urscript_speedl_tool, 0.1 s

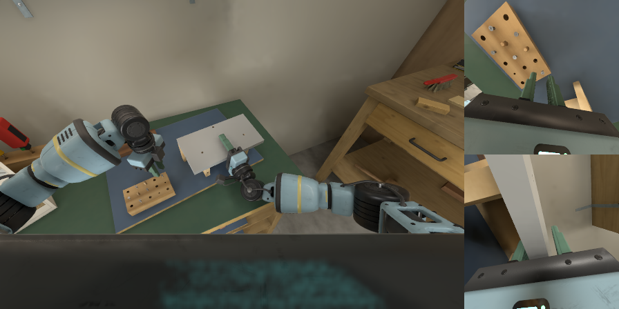R -36 453 442, -51 -20 84, 10 -98 -17, 40. L -254 492 343, 1 100 0, 24 0 97, 22. Base. Head 0 50. Camera 583, 0 77 64, 100 0 0

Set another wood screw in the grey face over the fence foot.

speedl(in_tool([0.000, 0.000, 0.000, 0.00, 0.00, 0.00]), a=5) # right
rq_move(163) # right
speedl(in_tool([0.000, 0.000, 0.000, 0.00, 0.00, 0.00]), a=5) # left
rq_move(204) # left
set_base([0.000, 0.000, 0.00])
set_head([0.00, 0.00])
